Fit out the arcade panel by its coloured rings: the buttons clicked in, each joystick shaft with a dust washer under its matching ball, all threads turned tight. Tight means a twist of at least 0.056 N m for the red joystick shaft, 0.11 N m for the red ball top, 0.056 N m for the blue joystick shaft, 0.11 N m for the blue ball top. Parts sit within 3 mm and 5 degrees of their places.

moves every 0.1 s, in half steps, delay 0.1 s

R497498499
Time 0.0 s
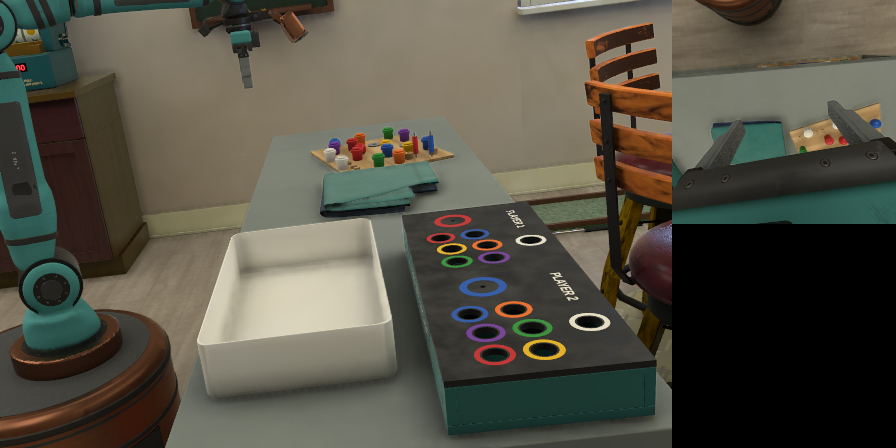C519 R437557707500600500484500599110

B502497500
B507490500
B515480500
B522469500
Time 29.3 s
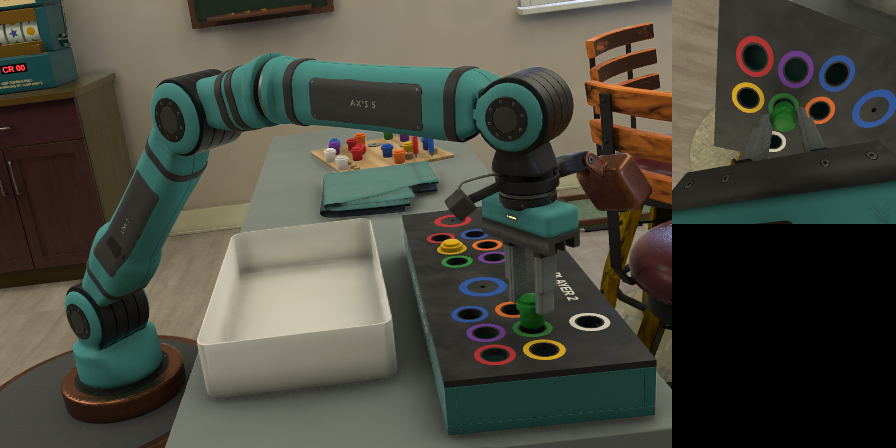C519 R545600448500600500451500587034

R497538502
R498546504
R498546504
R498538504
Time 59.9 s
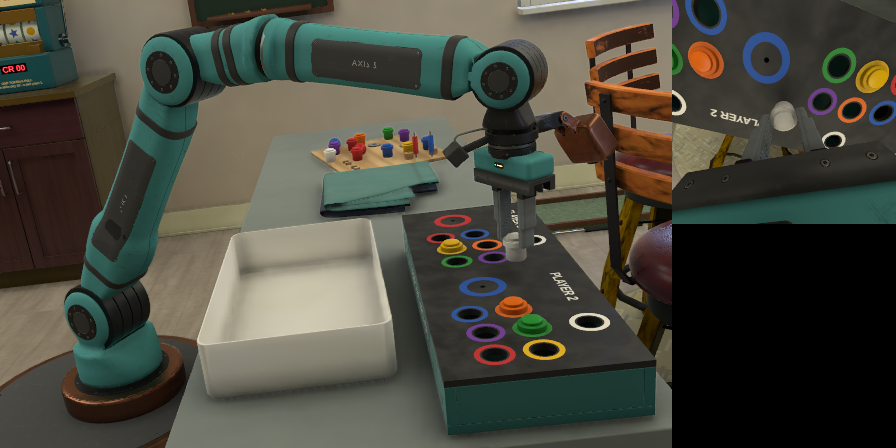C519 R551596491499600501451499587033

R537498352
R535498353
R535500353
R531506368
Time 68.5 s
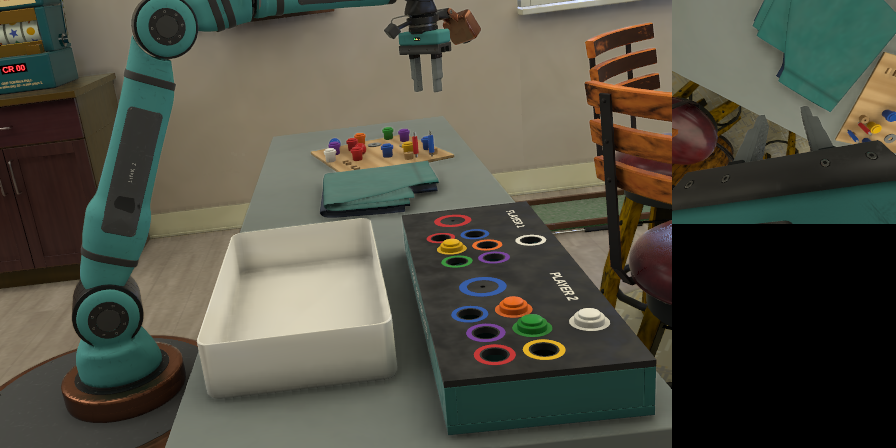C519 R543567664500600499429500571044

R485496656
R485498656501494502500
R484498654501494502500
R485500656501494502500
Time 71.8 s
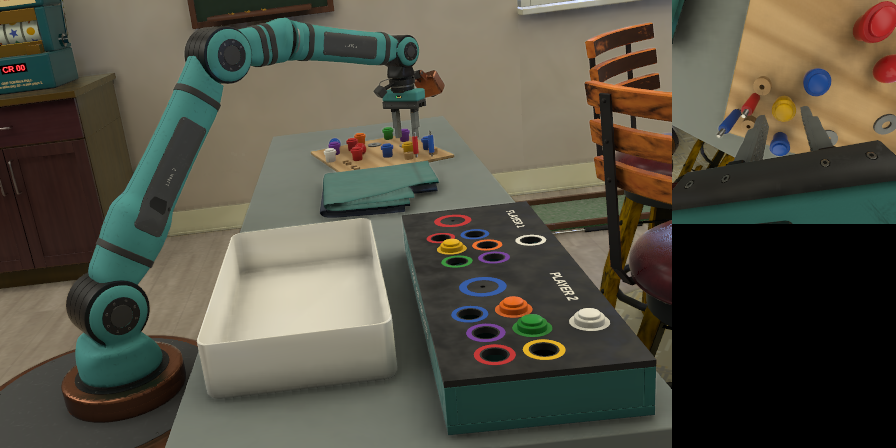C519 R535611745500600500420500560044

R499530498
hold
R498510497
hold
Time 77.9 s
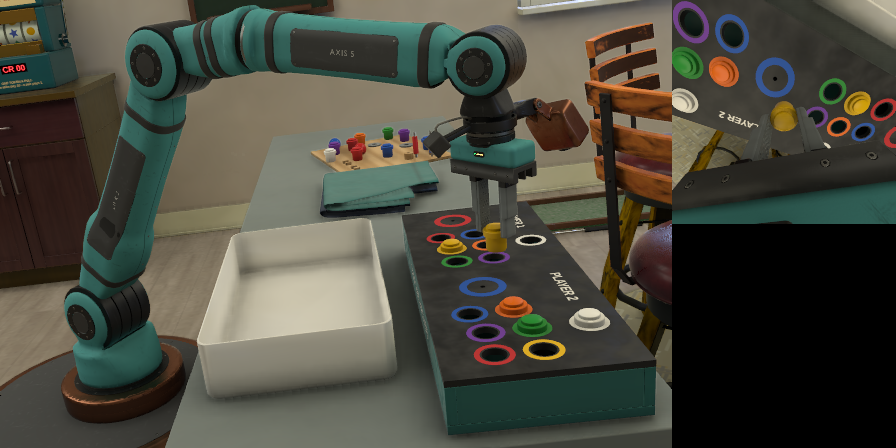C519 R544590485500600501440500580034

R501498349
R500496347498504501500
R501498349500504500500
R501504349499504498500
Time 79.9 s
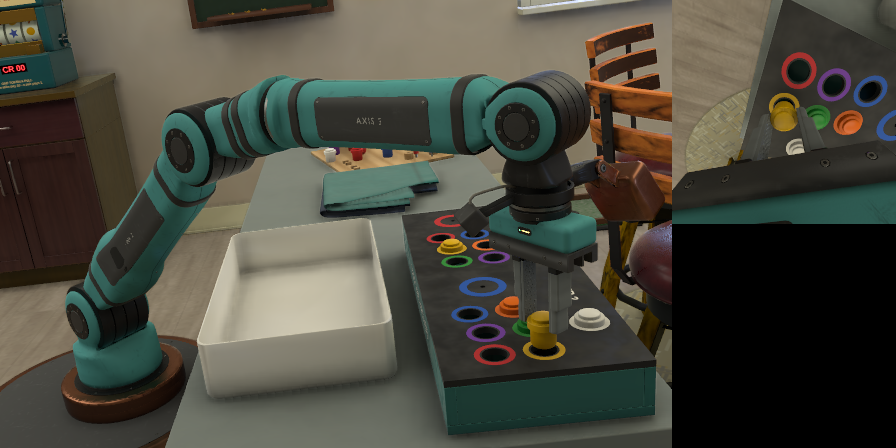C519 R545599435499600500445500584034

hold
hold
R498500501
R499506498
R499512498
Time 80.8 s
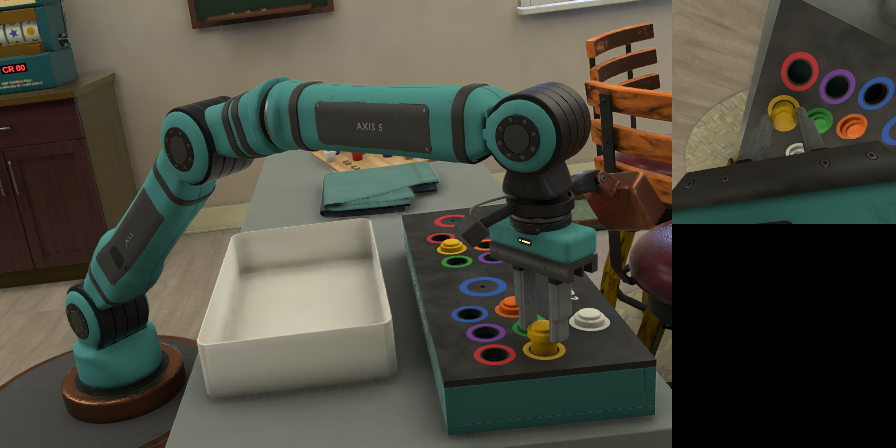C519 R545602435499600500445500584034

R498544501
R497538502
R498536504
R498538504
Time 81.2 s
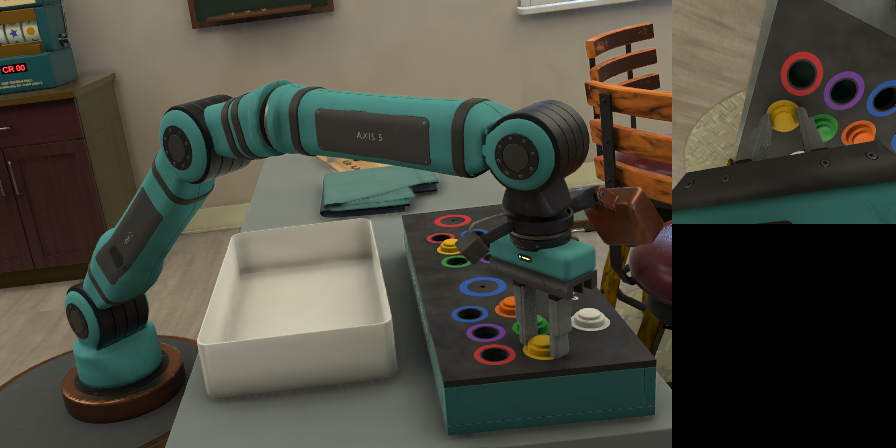C519 R545606435500600500445500584034

R499536503
R498514501
R498494501
R497488502
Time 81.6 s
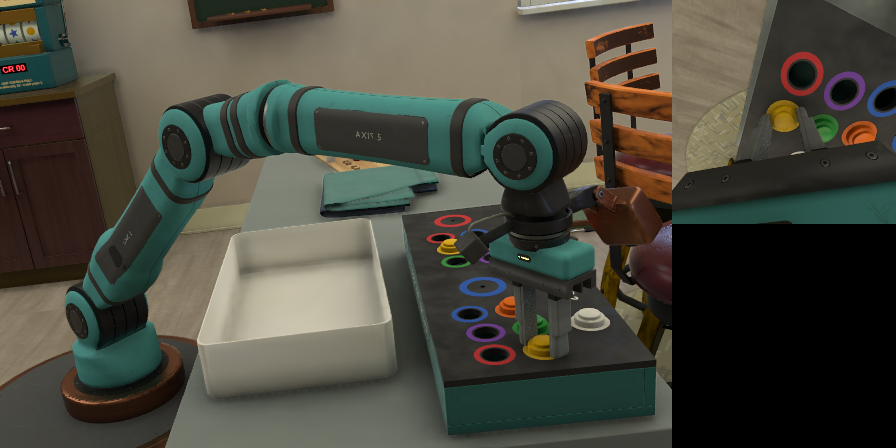C519 R545606435501600499445501584034

hold
R498486504
hold
hold
R498486504502500499511
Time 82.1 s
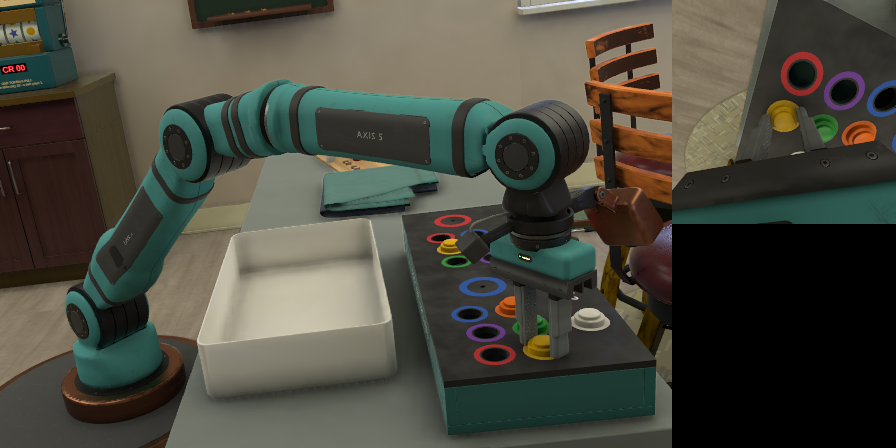C519 R545606435500600499445501584034

hold
hold
hold
R498496501501500502500
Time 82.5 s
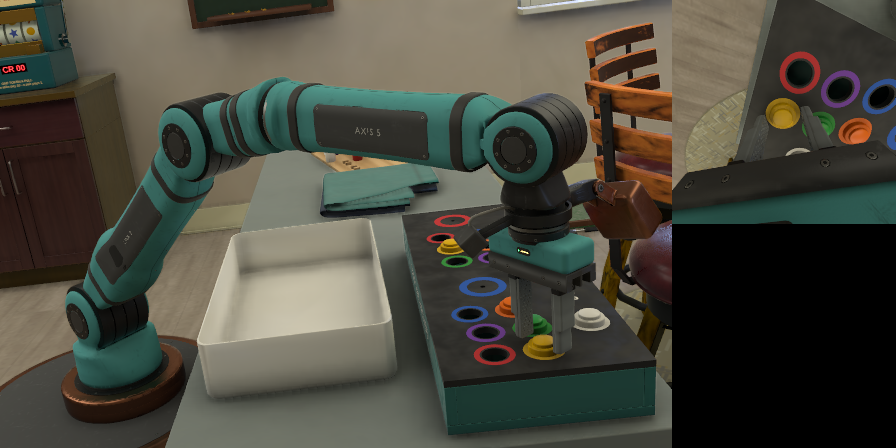C519 R545605435500600500445500584045

R498470504
R497446514
R495436551
R492444594
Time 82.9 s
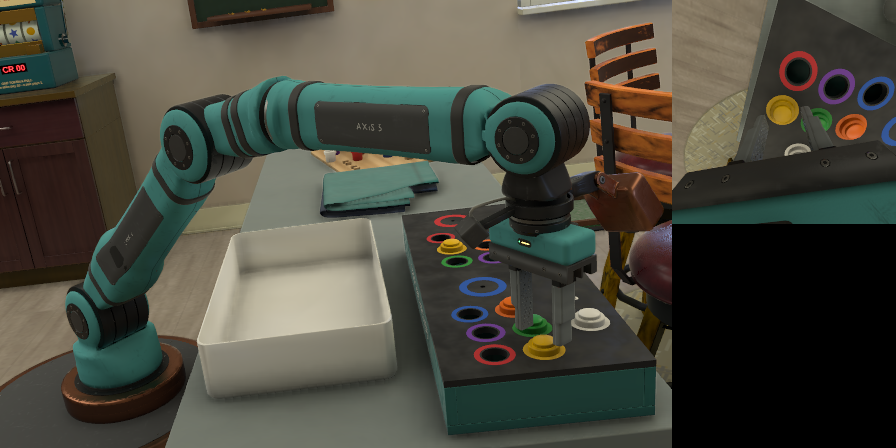C519 R545601435500600500445500584045

R488462632
R486476650500502500500
R486490655
R486494655
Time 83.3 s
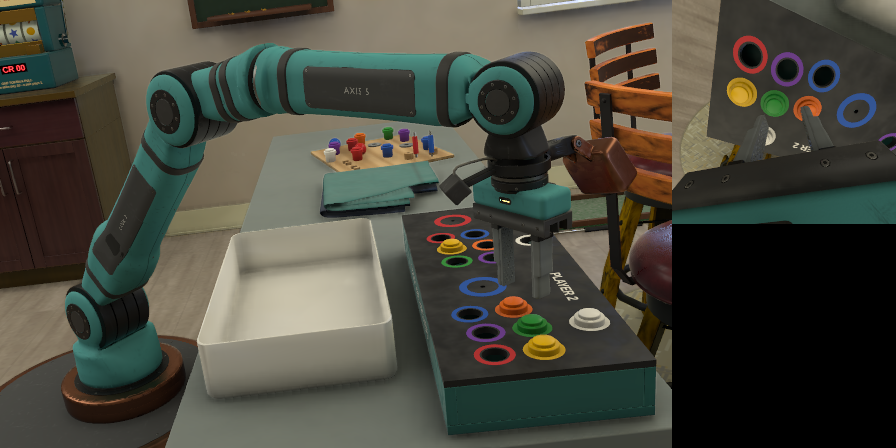C519 R544595455499600500445500584045

R486496657
R486496657
R486496657
R486496657
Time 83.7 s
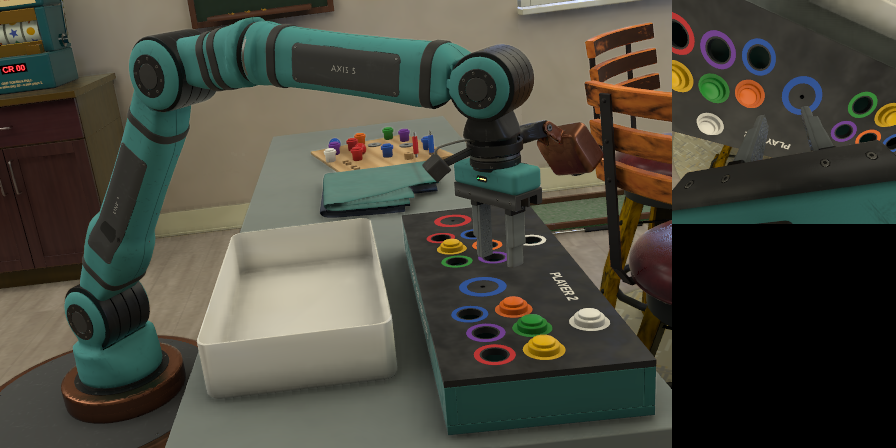C519 R542595479499600500446500584045

R486496657500502500500
R488496656
R488496656
R488496656
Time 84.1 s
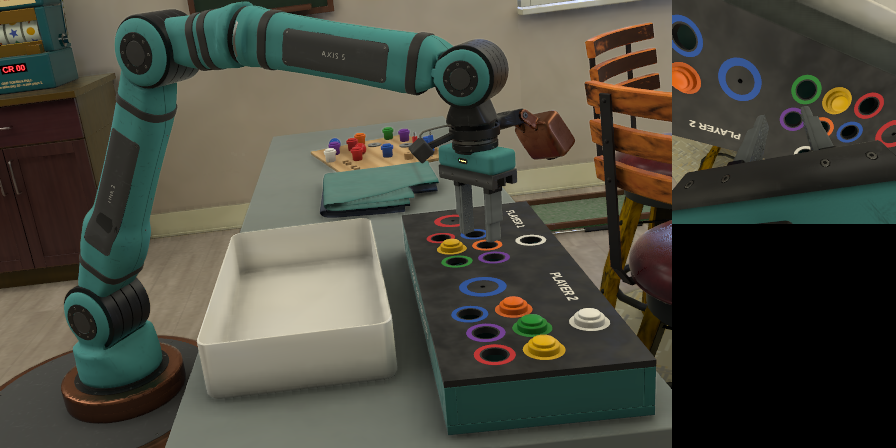C519 R540595503499600499446500584045

R486496657
R486496657502502499500
R486496657
R488496656
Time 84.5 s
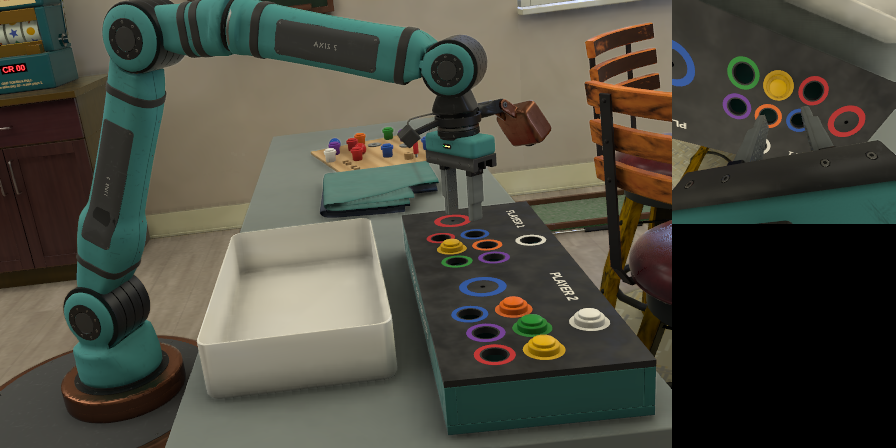C519 R538595524499600499447500585045

R488498656
R488498656
R486498657
R486496657
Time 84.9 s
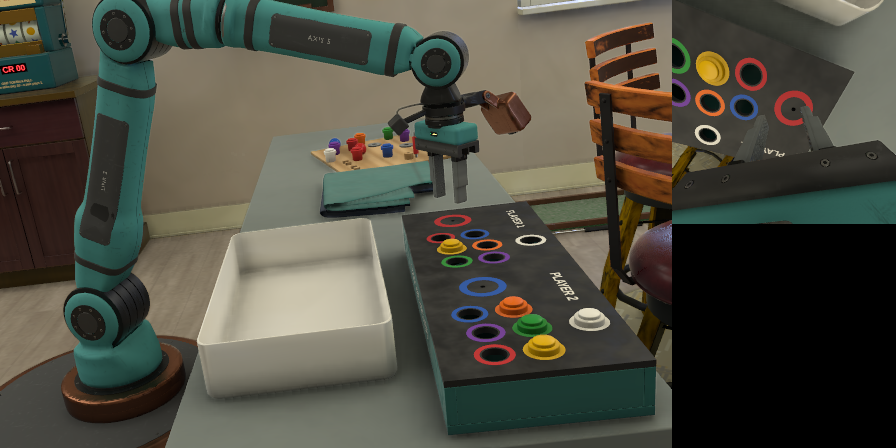C519 R536595551500600499447500585045

R486496657
R488496656502502499500
R488498656
R488496656
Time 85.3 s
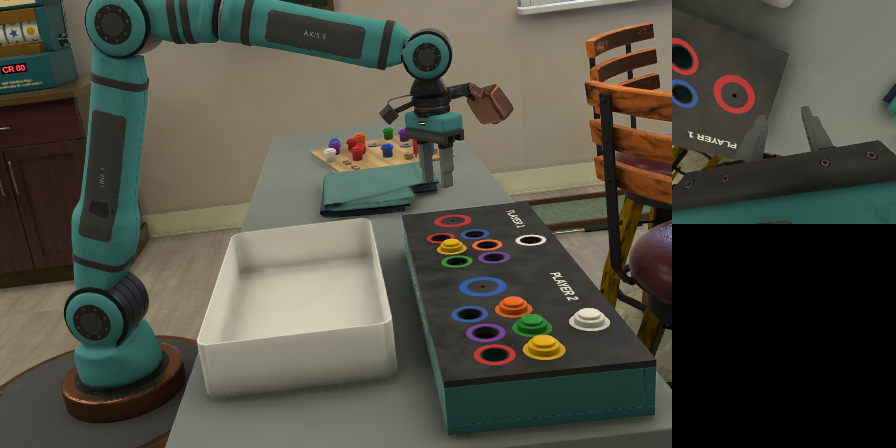C519 R534595572500600499447500585045

R486496657
R487498659
R486498657
R488496656
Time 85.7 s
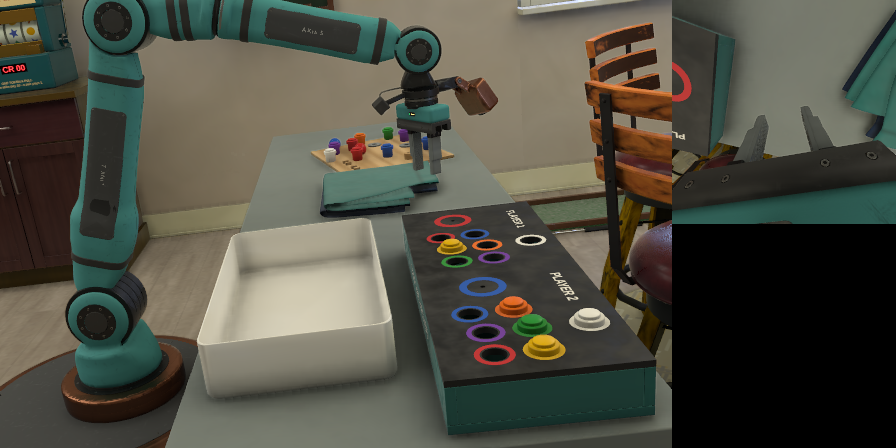C519 R532595600500600500448500585045

R488496656500502500500
R488496656
R488498656
R488498656
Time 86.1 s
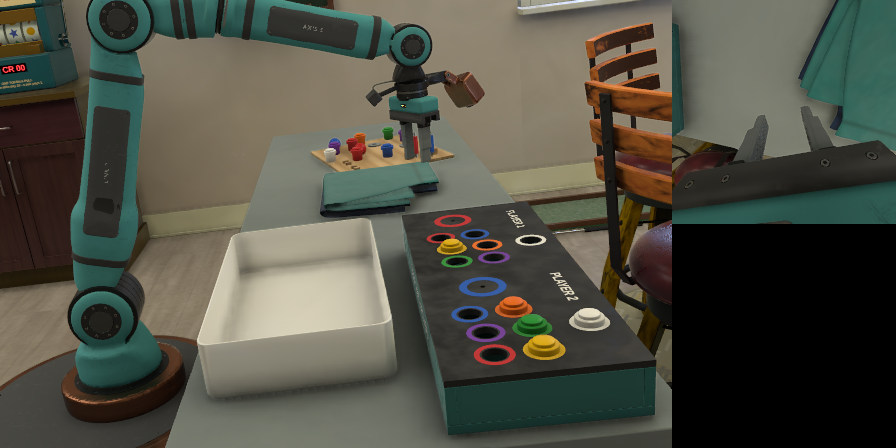C519 R530595621500600499449501586045

R488498656
R488498656
R486498655503502501500
R488498654
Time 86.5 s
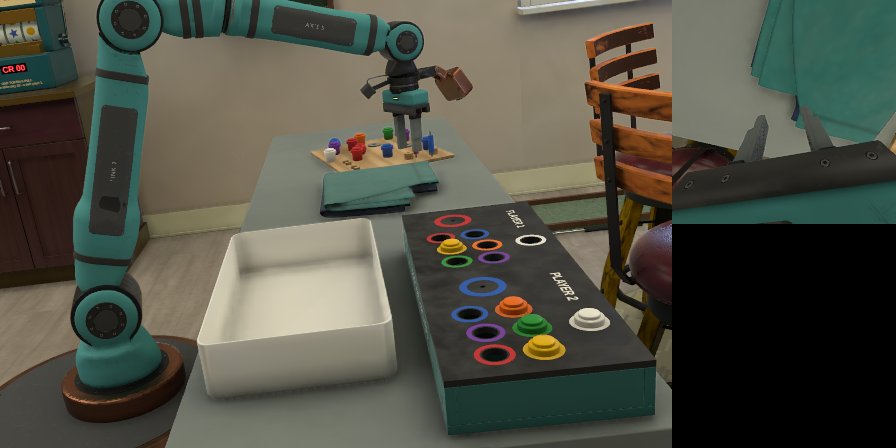C519 R529595646500600499449501586045

R488498654
R488498656
R488498656
R488498656
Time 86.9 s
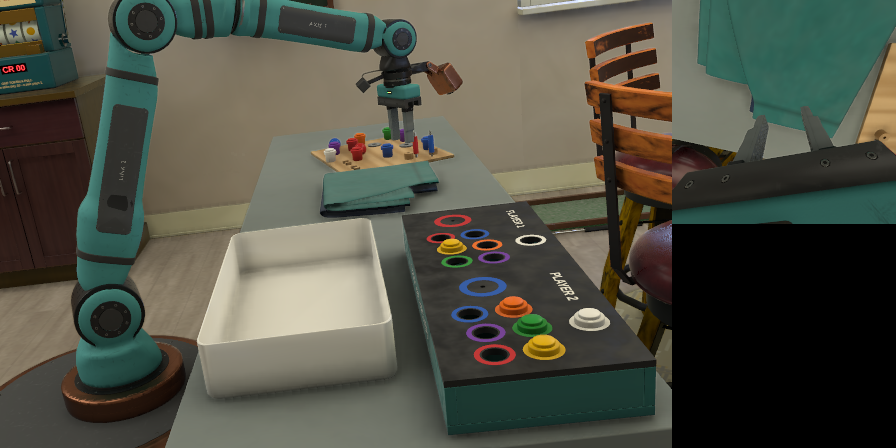C519 R526595673500600499449500586045

R488496654
R486496655502502499500
R486496655
R486498655
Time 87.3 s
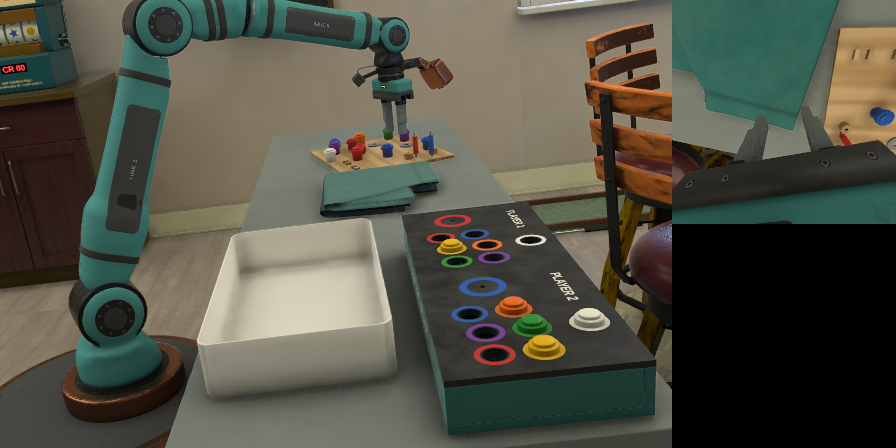C519 R525595697500600499450500586045

R488498654
R488500654
R488504654
R488514649
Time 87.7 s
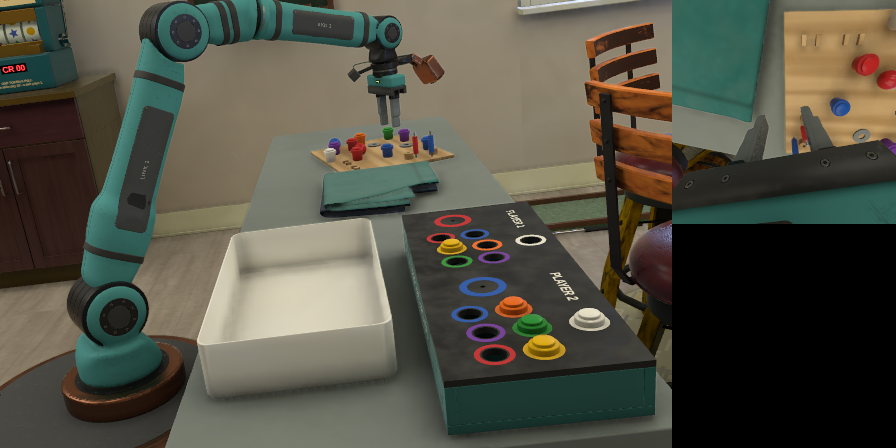C519 R523595721500600499450500587045

R488538639
R489560622501502502500
R492576586
R495574551
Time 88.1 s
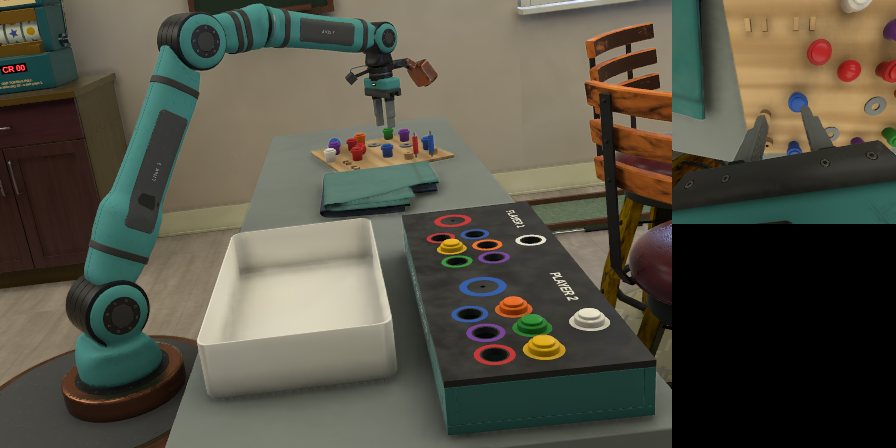C519 R521602743500600499451500587045

R495552522
R496526505502500499500
hold
hold
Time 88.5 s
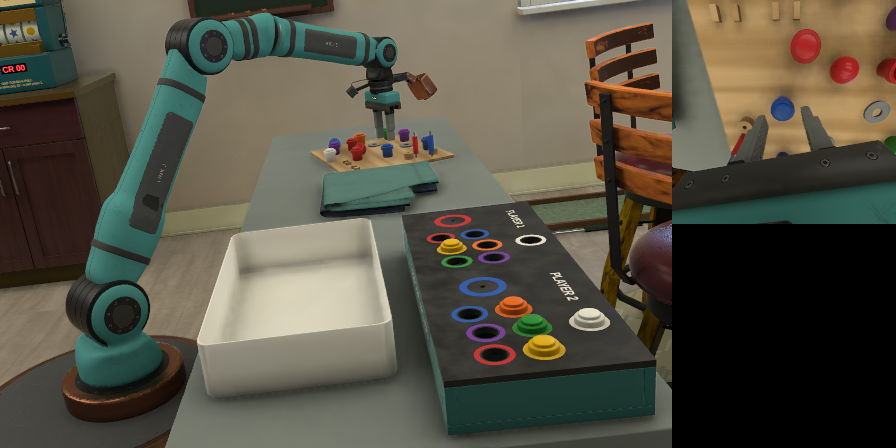C519 R520610748499600500451500587045

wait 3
R499496496
R501496494
hold
R499498496
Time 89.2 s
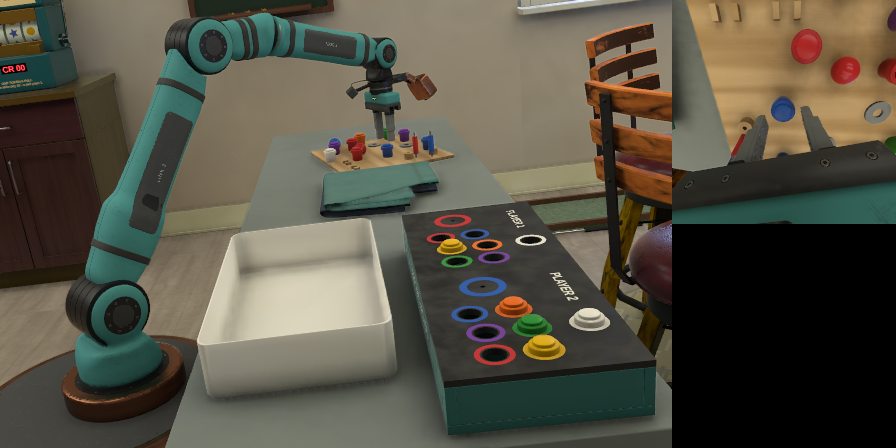C519 R520610747500600500451500587045

hold
hold
hold
R499510498
R499524498
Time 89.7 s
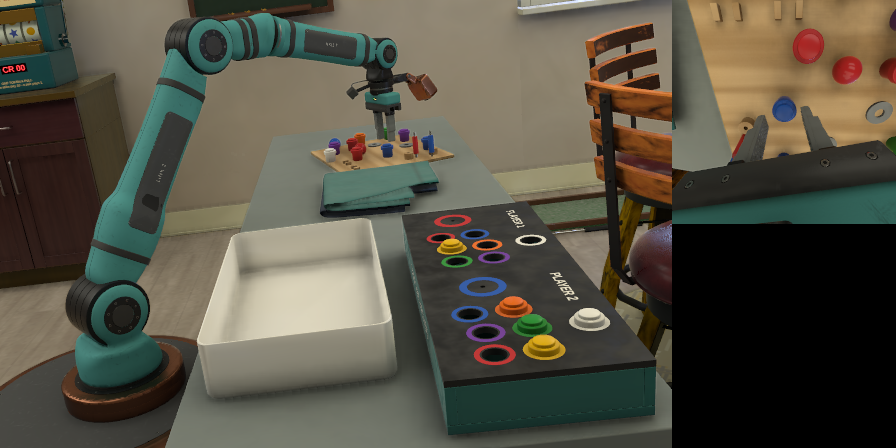C519 R521611747500600500451500587045

R499532498
R499530498
R499518498
hold
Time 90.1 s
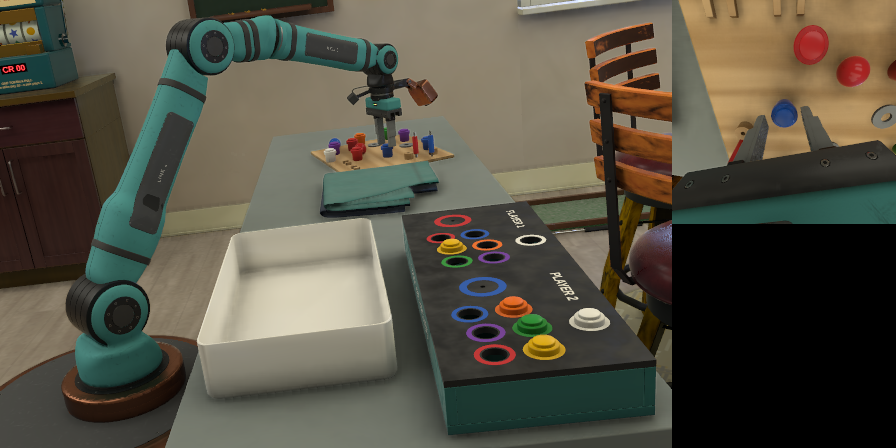C519 R521615747500600500451500587045

hold
hold
R499498498500500500460
R499498498500500500460
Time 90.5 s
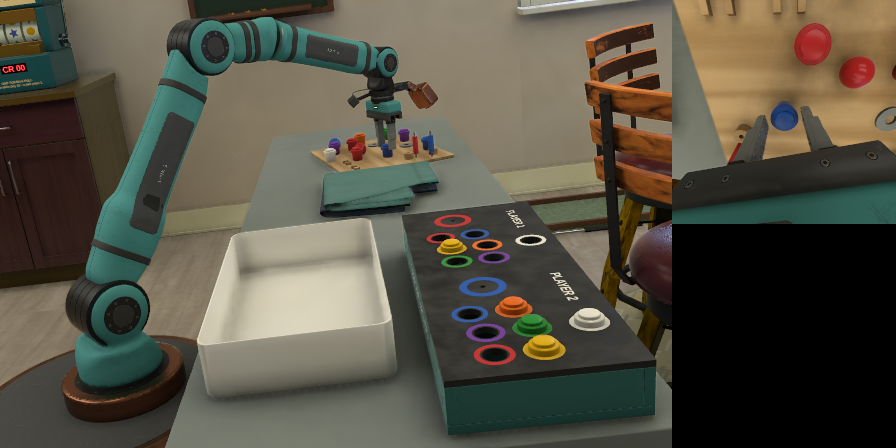C519 R521616747500600500451500587045

R499498498500500500462
hold
R498482497
R498456497
R498422482
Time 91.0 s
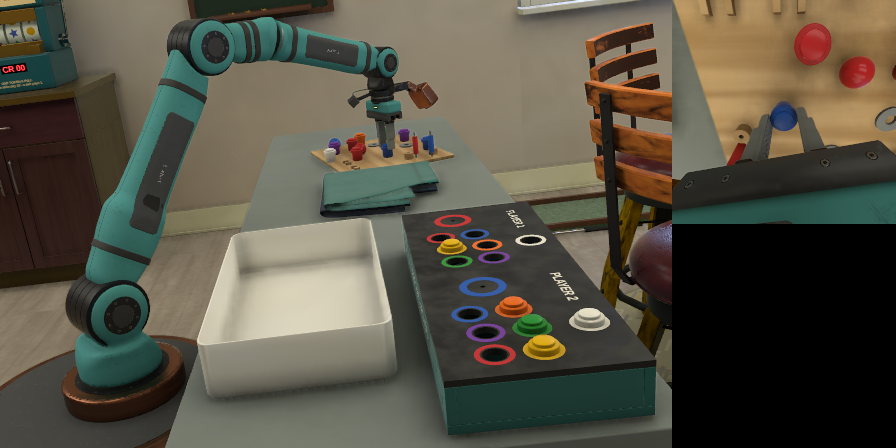C519 R521616747499600500451500587033

R500394460
R501390428
R500402395
R499428371
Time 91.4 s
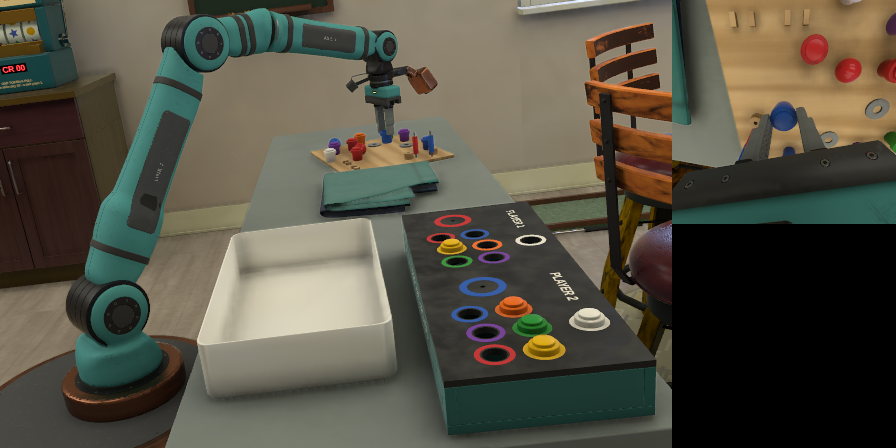C519 R521603743500600500451500587033

R501452356
R500470350
R502484346
R501492344
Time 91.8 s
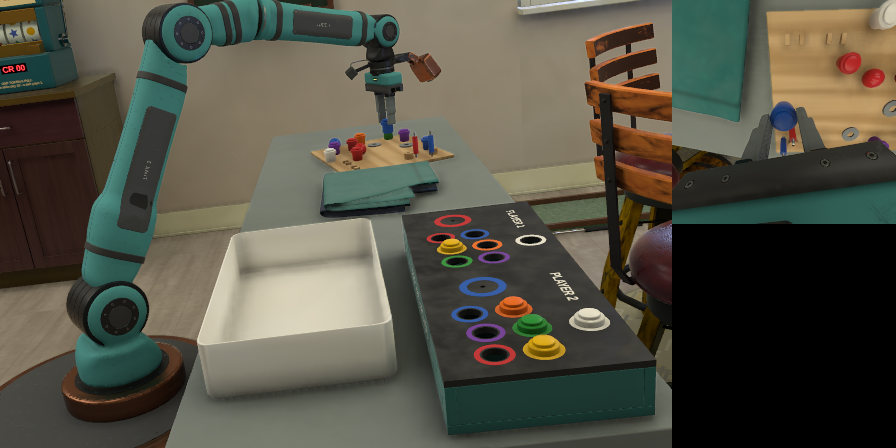C519 R521594722499600500451499587033

R501494344
R501496344
R501496344
R501498344
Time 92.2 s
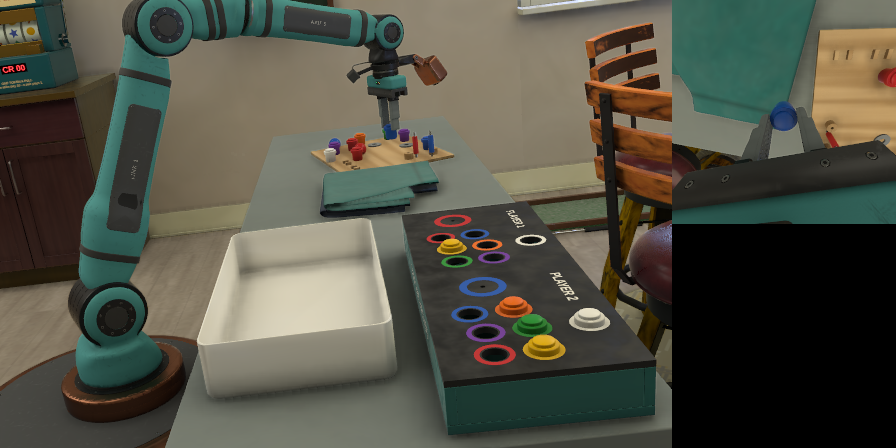C519 R522593698499600500451499587033

R501498344
R501498344
R503496343
R503496343
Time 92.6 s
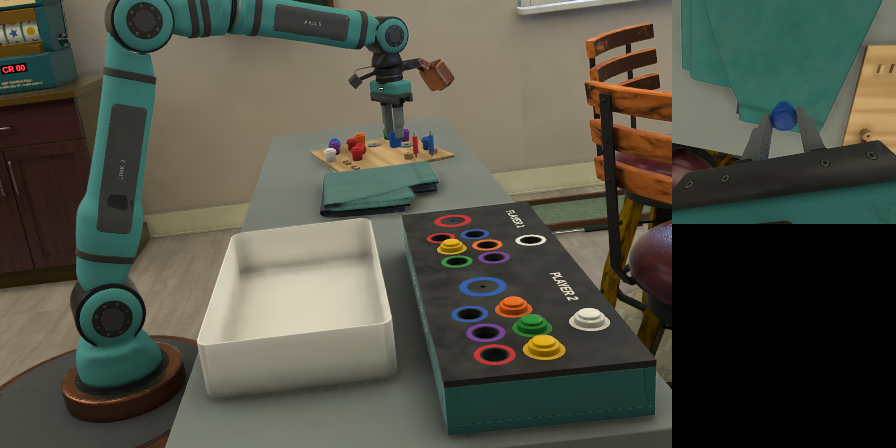C519 R523593674499600500451499587033

R501496341
R501498344
R501498344
R501496344
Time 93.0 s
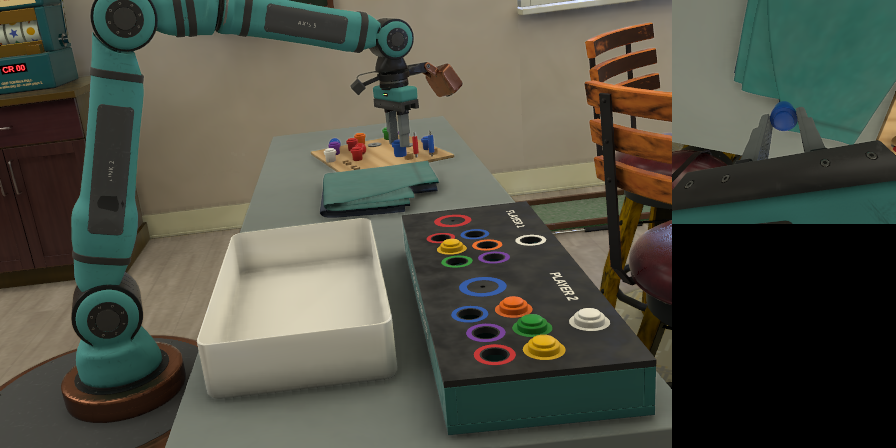C519 R524593650499600500451499587033

R501498344
R501496344
R501496344
R502496346
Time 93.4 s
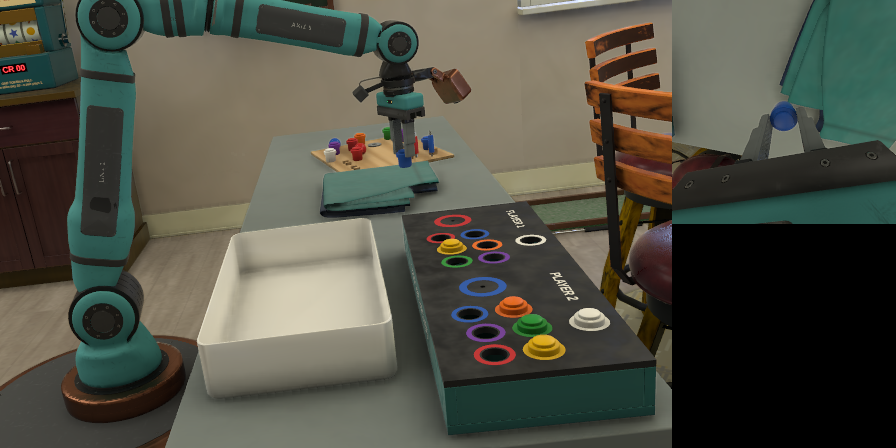C519 R524593626499600501451499587033

R502498346
R502498346
R501498344
R501498344
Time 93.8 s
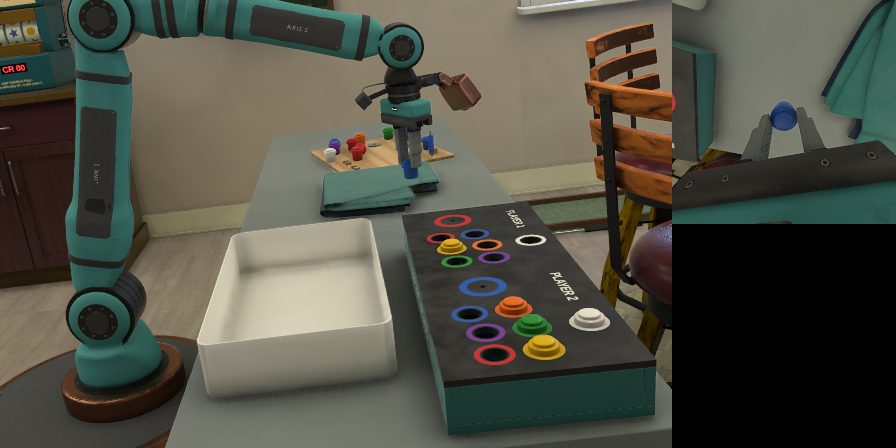C519 R525593602500600501451499587033

R500498347
R500498347
R500498347
R502496346
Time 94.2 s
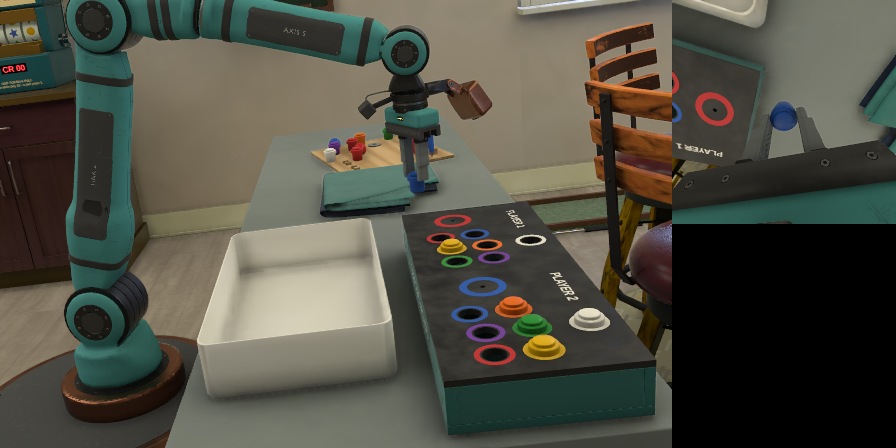C519 R526593577499600501451499587033

R502498346
R502498346
R500498347
R500496347
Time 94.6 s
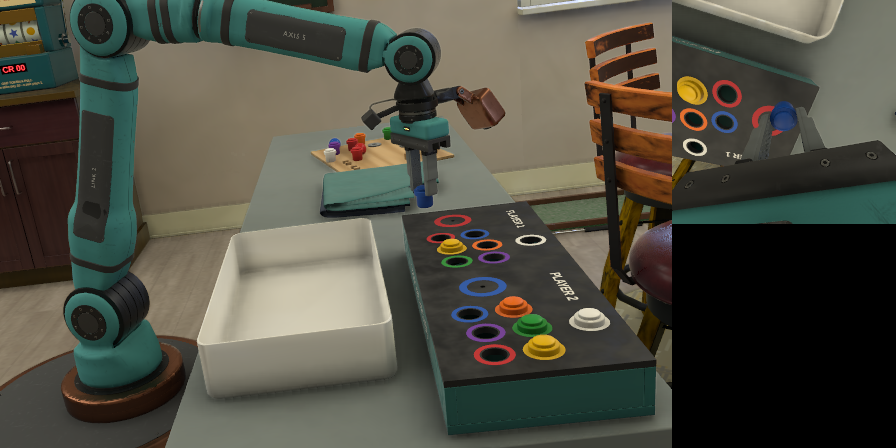C519 R526593553500600501451499587033

R500496347
R502496346
R502496346
R500498347
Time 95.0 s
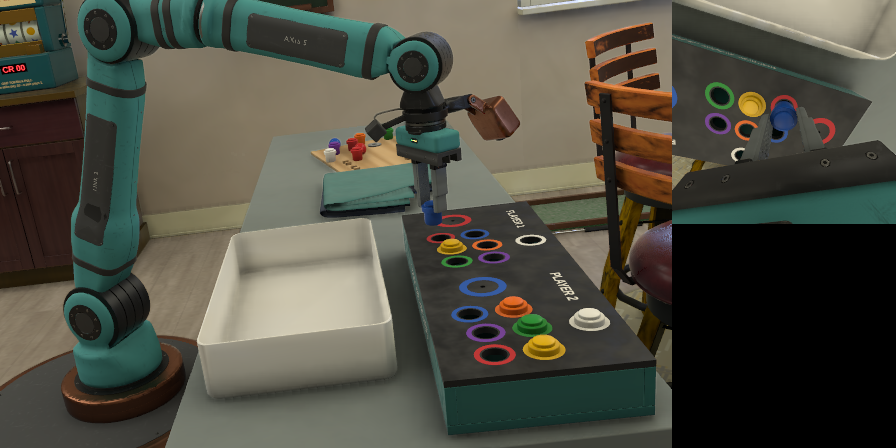C519 R527593529500600501451499587033

R500498347
R500498347
R500496347
R501496349
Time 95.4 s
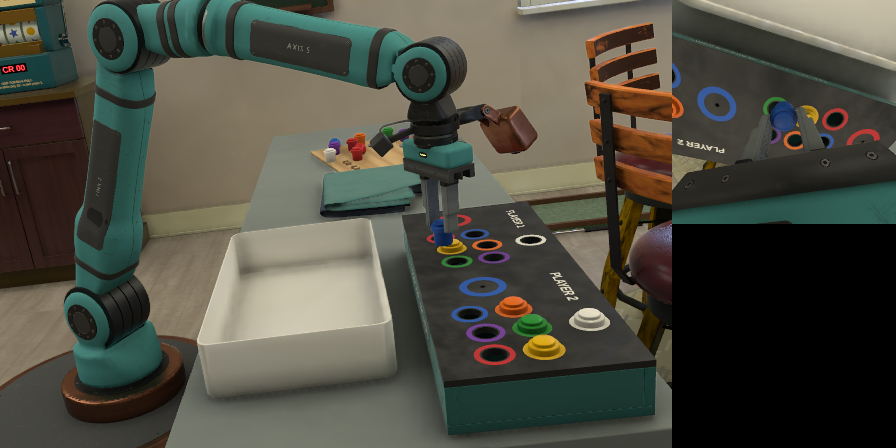C519 R528593505500600501451499587033

R501496349
R501500349
R500506350
R499516367
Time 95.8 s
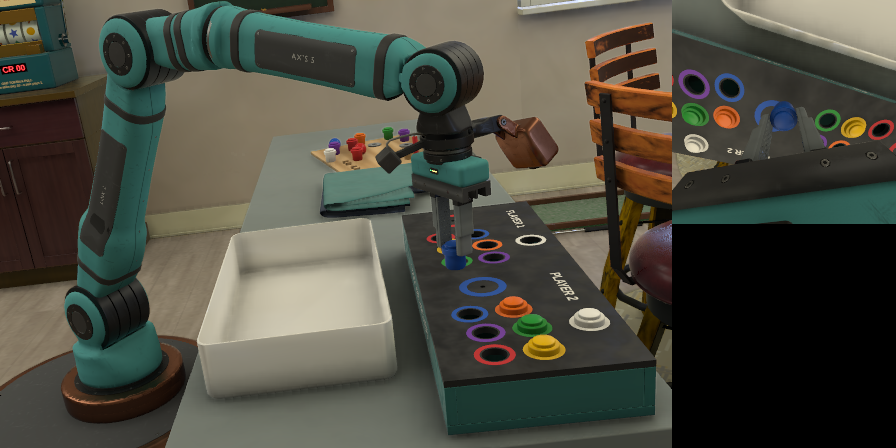C519 R529593484500600501451499587033

R500528397
R498530435
hold
R497508488
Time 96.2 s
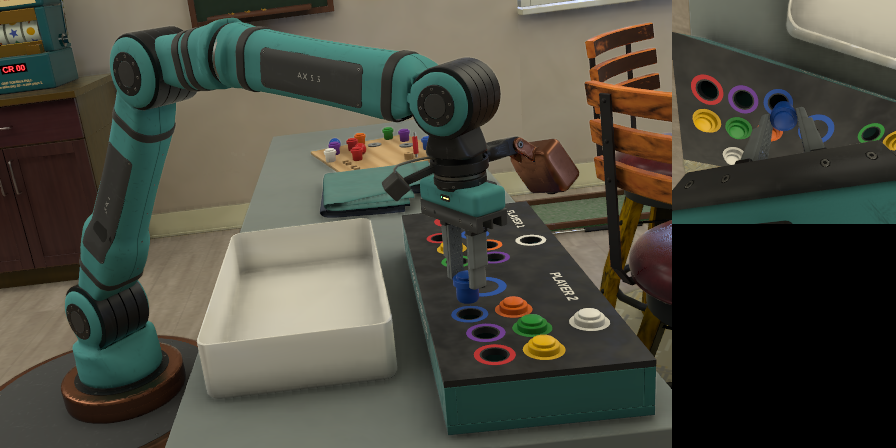C519 R529597463499600501451499587033

hold
hold
hold
hold
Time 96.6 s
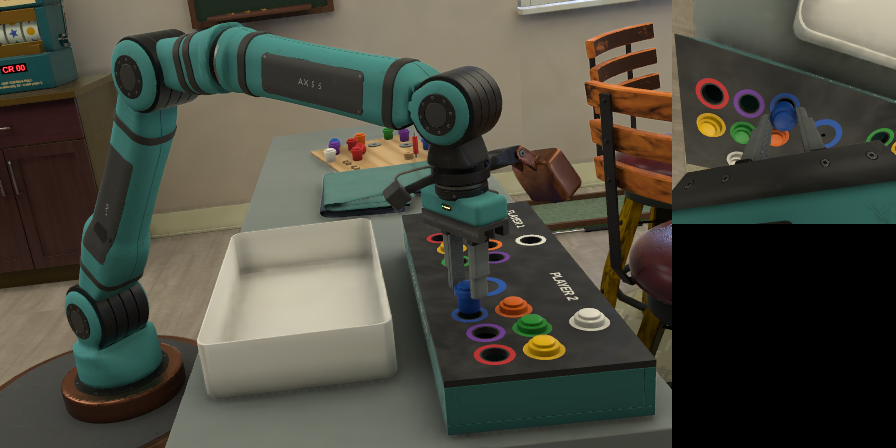C519 R529599461500600500451500587033

hold
hold
R499496506
R497496507
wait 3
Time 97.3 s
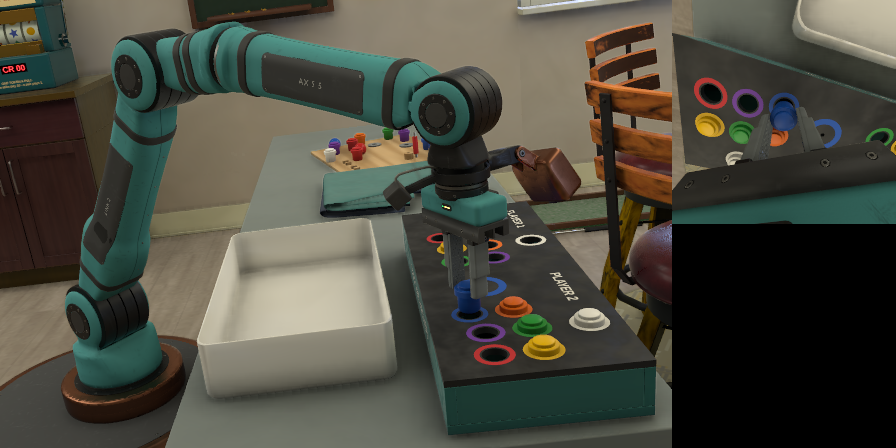C519 R529599462500600500451500587033

R498500501
R498506501
R498512501
R498518501
R498528501
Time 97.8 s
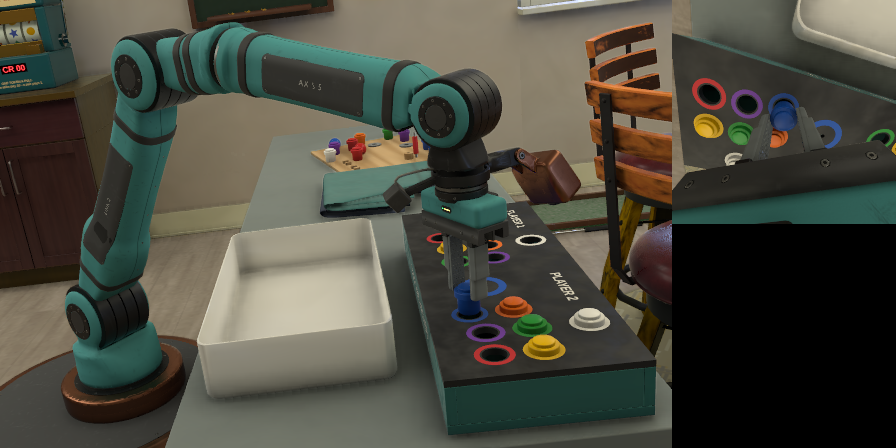C519 R529600462500600500451500587033

R498536501
R498544501
R498544501
R497538502
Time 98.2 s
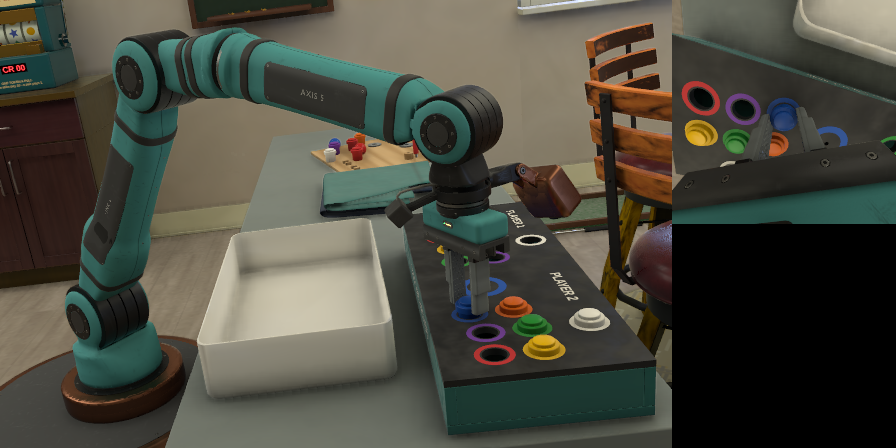C519 R529605462500600500451500587033

R498538501
R498542501
R498538501
R498518501
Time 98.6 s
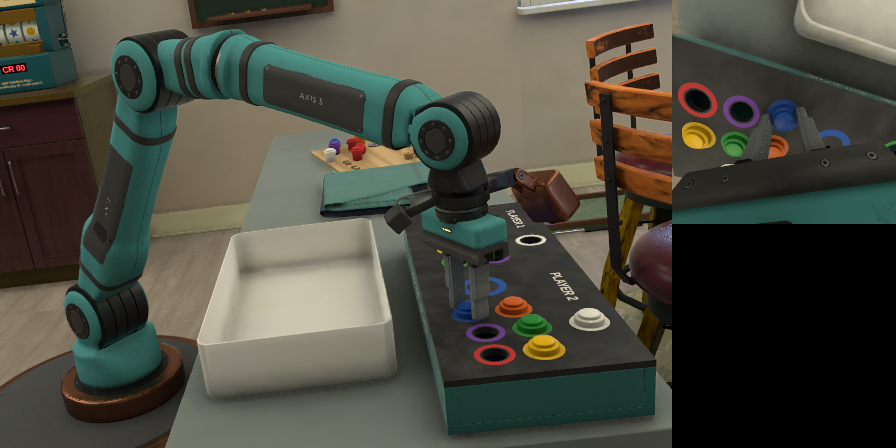C519 R529606462501600499451501587033

R499496503
R498490504
R498488504
hold
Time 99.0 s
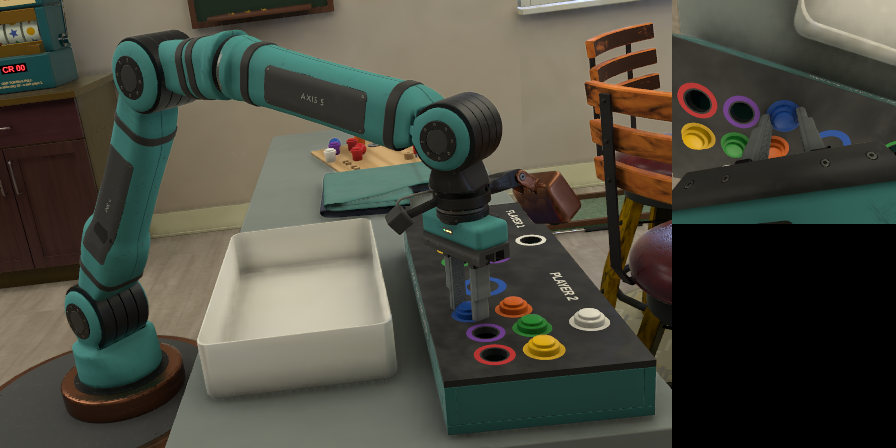C519 R529606462500600499451500587033

hold
hold
R497488502502500499511
hold
hold
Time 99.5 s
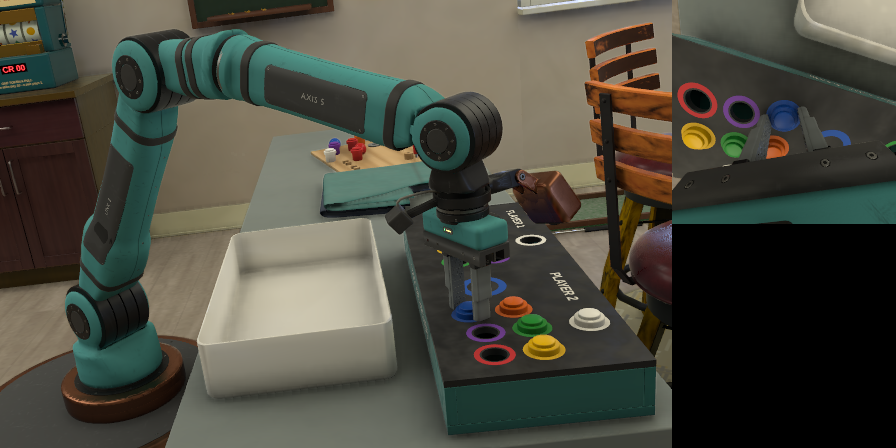C519 R529606462500600500451500587044

hold
R499482503
R499456506
R496438531
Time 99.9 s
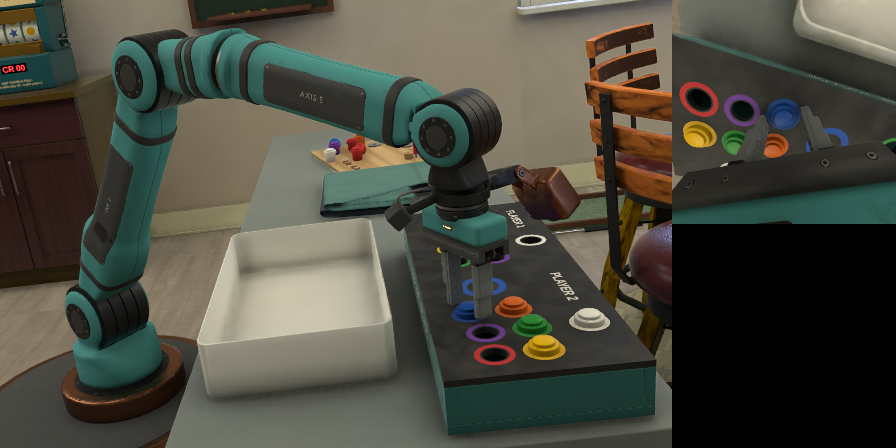C519 R529605462500600500451500587044

R492438572
R488452613
R485470641
R483484652
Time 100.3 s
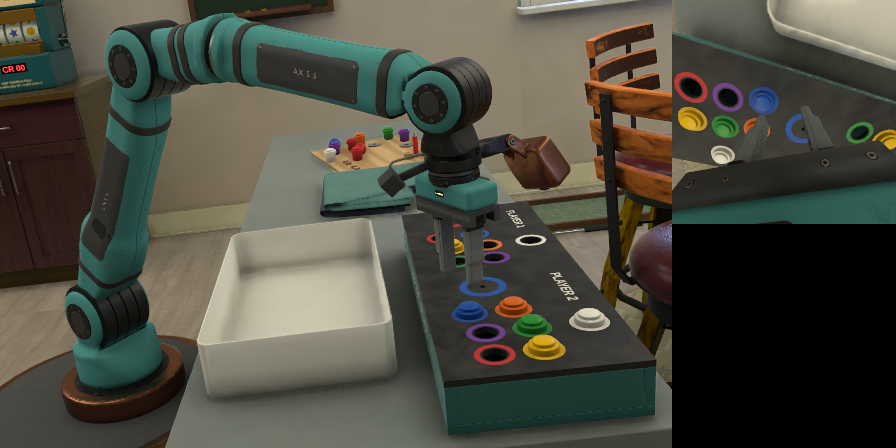C519 R528596472500600500451500587044

R482494655
R482496655
R483496657
R485496656
